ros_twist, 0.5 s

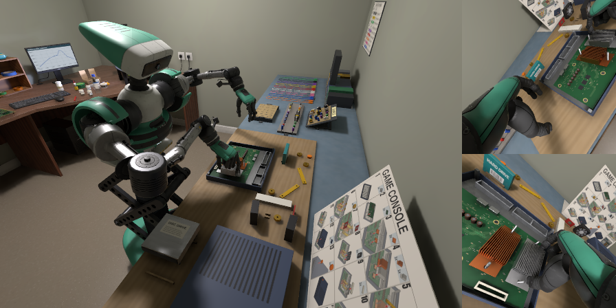R 424 9 64, 0 0 -100, 100 -1 0, 39, tips 14 11 124, 15 83 125, 6 45 63, -10 43 55, -22 42 51. L 400 320 162, 1 1 -100, -91 42 -1, 60, tips 15 -9 124, 24 -83 125, 6 -84 126, -10 -40 66, -21 -39 59. Base. Camera 698 -702 644, -29 78 -55, 94 34 -1

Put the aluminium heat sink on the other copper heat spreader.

right_twist: {linear: {x: -0.001, y: 0.000, z: -0.019}, angular: {x: 0.00, y: 0.00, z: 0.00}}
right_gripper: {position: 0.023}
right_thumb: {thumb_x: 0.000, thumb_y: 0.000, thumb_z: 0.000}
right_index: {index_x: 0.000, index_y: 0.000, index_z: 0.000}
right_middle: {middle_x: 0.000, middle_y: 0.000, middle_z: 0.000}
right_ring: {ring_x: 0.000, ring_y: 0.000, ring_z: 0.000}
right_little: {little_x: 0.000, little_y: 0.000, little_z: 0.000}
left_twist: {linear: {x: 0.000, y: 0.000, z: 0.000}, angular: {x: 0.00, y: 0.00, z: 0.00}}
left_gripper: {position: 0.060}
left_thumb: {thumb_x: 0.000, thumb_y: 0.000, thumb_z: 0.000}
left_index: {index_x: 0.000, index_y: 0.000, index_z: 0.000}
left_middle: {middle_x: 0.000, middle_y: 0.000, middle_z: 0.000}
left_ring: {ring_x: 0.000, ring_y: 0.000, ring_z: 0.000}
left_little: {little_x: 0.000, little_y: 0.000, little_z: 0.000}
cmd_vel: {linear: {x: 0.000, y: 0.000}, angular: {z: 0.000}}
